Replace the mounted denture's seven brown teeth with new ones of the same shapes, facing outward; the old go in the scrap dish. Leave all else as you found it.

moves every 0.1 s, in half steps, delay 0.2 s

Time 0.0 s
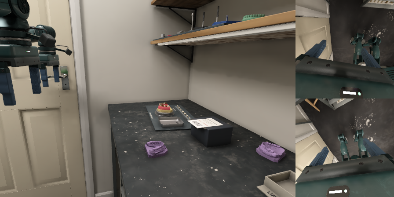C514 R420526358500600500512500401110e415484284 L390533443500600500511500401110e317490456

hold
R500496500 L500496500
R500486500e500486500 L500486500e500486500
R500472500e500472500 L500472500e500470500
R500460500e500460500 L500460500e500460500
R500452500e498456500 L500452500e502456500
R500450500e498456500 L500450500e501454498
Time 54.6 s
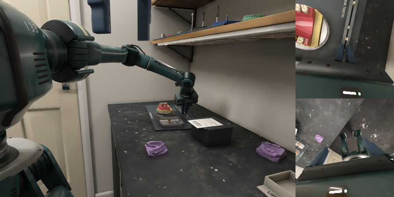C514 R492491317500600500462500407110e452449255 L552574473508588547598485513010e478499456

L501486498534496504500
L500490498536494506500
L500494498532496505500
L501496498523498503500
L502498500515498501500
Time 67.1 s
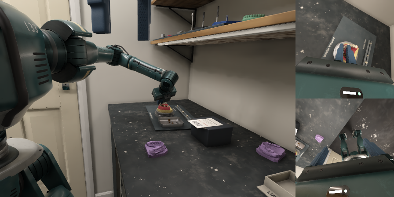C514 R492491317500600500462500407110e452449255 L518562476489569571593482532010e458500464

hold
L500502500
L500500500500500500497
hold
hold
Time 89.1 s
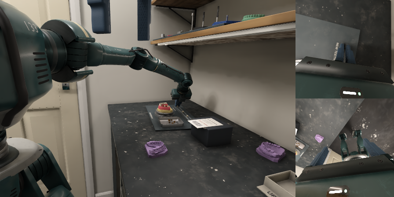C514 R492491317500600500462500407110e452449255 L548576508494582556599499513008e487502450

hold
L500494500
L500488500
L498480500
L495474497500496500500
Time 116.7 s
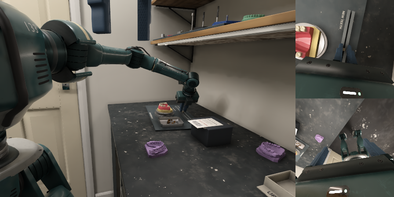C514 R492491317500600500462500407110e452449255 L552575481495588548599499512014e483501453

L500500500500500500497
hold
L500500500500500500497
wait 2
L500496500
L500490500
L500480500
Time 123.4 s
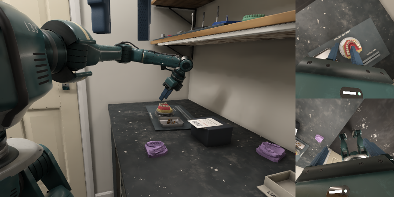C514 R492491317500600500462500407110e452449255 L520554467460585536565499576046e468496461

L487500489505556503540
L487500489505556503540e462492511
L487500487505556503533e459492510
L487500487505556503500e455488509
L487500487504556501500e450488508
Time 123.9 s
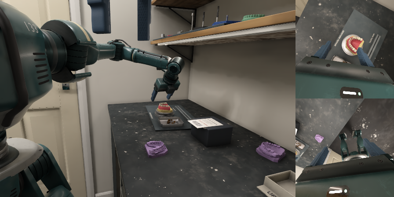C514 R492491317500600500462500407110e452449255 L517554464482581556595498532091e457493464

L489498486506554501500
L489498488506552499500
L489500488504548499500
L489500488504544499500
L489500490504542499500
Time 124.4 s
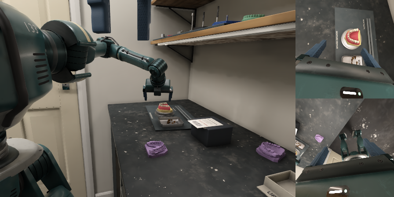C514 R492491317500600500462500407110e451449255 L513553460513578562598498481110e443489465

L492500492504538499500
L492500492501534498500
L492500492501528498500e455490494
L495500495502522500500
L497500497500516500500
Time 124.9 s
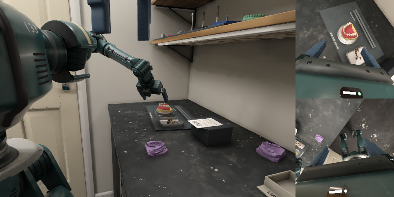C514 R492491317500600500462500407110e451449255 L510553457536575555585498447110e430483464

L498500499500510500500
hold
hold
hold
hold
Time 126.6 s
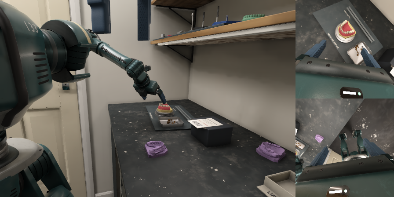C514 R492491317500600500462500407110e452449255 L510553456542574552579498439110e427482463

hold
hold
hold
hold
hold
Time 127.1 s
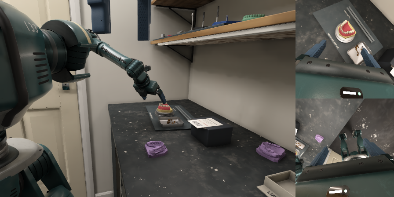C514 R492491317500600500462500407110e452449255 L510553456542574552579498439110e427482463

hold
hold
hold
hold
hold
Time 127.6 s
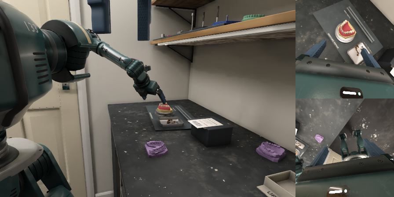C514 R492491317500600500462500407110e452449255 L510553456542574552579498439110e427482463

done
